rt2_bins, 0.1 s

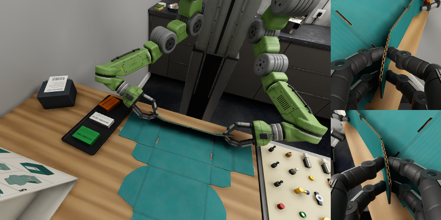R 457 -194 923, 7 86 -51, 70 -40 -59, 0, tips 19 -7 146, 18 7 145, -18 8 147, -18 -5 146. L 453 119 922, 7 -87 -49, -69 -40 60, 0, tips 19 7 145, 18 -7 145, -18 -8 147, -18 5 147. Base. Camera 879 -53 1427, -67 -15 -73, -30 95 9

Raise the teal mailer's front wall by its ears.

0 123 128 129 131 102 132 255 128 128 128 128 128 128 128 128 128 128 128 128 123 128 129 126 102 124 255 128 128 128 128 128 128 128 128 128 128 128 128 128 128 128
